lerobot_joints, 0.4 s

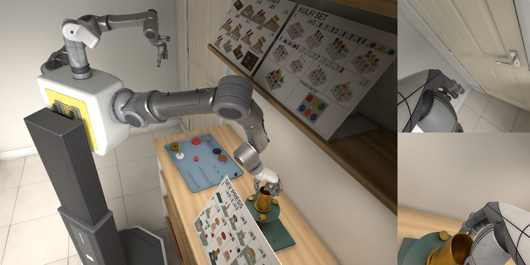R joints 18 117 -73 111 -142 35 -58, 272 -707 200, 0 0 -100, 38 -93 0, 48, tips 13 18 134, 26 82 135, 7 83 135, -11 46 60. L joints 97 47 -71 91 -112 93 -97, 662 81 488, 0 0 -100, -94 -35 0, 104, tips 9 10 133, 25 -112 135, 6 -113 135, -11 -113 131. Torso joints 923. Base. Camera -555 -843 1083, 70 39 -59, 49 -87 1
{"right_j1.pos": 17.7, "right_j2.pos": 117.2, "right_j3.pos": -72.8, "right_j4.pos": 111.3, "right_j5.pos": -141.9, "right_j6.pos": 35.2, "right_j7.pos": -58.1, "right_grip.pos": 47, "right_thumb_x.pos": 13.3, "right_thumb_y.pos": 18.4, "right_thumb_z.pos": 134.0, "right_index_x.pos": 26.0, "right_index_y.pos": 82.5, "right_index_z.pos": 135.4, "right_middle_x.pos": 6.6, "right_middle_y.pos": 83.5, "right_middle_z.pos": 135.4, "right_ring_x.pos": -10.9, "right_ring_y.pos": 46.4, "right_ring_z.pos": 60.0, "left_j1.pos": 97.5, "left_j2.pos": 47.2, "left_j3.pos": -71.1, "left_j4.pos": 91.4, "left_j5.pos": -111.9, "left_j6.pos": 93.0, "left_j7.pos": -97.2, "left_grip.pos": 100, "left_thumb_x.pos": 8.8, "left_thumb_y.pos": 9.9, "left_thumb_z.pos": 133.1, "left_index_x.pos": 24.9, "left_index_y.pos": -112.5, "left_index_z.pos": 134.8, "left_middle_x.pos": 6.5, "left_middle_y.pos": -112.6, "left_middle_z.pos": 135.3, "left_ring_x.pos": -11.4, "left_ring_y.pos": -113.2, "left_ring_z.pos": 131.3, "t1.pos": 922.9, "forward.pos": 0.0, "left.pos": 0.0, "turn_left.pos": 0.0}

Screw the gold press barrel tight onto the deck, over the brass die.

{"right_j1.pos": 17.5, "right_j2.pos": 115.8, "right_j3.pos": -73.0, "right_j4.pos": 110.6, "right_j5.pos": -143.1, "right_j6.pos": 35.4, "right_j7.pos": -57.2, "right_grip.pos": 32, "right_thumb_x.pos": 14.3, "right_thumb_y.pos": 44.4, "right_thumb_z.pos": 128.0, "right_index_x.pos": 24.9, "right_index_y.pos": 69.7, "right_index_z.pos": 133.2, "right_middle_x.pos": 6.9, "right_middle_y.pos": 69.7, "right_middle_z.pos": 132.1, "right_ring_x.pos": -10.9, "right_ring_y.pos": 45.6, "right_ring_z.pos": 60.6, "left_j1.pos": 97.5, "left_j2.pos": 47.1, "left_j3.pos": -71.1, "left_j4.pos": 91.3, "left_j5.pos": -112.0, "left_j6.pos": 93.0, "left_j7.pos": -97.2, "left_grip.pos": 100, "left_thumb_x.pos": 8.8, "left_thumb_y.pos": 9.9, "left_thumb_z.pos": 133.1, "left_index_x.pos": 24.9, "left_index_y.pos": -112.5, "left_index_z.pos": 134.8, "left_middle_x.pos": 6.5, "left_middle_y.pos": -112.6, "left_middle_z.pos": 135.3, "left_ring_x.pos": -11.4, "left_ring_y.pos": -113.2, "left_ring_z.pos": 131.3, "t1.pos": 923.0, "forward.pos": 0.0, "left.pos": 0.0, "turn_left.pos": 0.0}
